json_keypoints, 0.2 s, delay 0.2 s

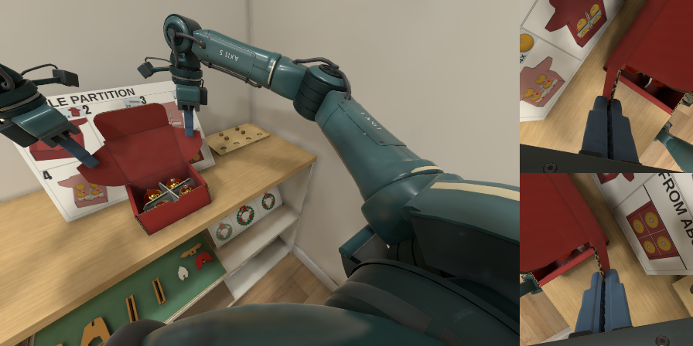R 575 -128 996, 5 20 -98, 97 -23 0, 2. L 551 91 996, 10 -19 -98, -89 -45 0, 2. Base. Camera 101 -47 1209, 65 -43 -63, -55 -84 0
{"right": {"points": [569.4, -151.1, 1113.8, 564.9, -125.1, 996.2, 586.0, -130.2, 996.3]}, "left": {"points": [539.8, 113.3, 1113.0, 541.6, 85.8, 995.7, 560.9, 95.6, 995.7]}, "base": [0.0, 0.0, 0.000]}

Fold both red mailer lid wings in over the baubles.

{"right": {"points": [547.2, -143.5, 1112.2, 554.1, -117.6, 994.8, 571.2, -127.9, 995.2]}, "left": {"points": [518.3, 100.9, 1111.9, 531.1, 75.8, 994.9, 545.4, 90.0, 995.1]}, "base": [0.0, 0.0, -0.001]}
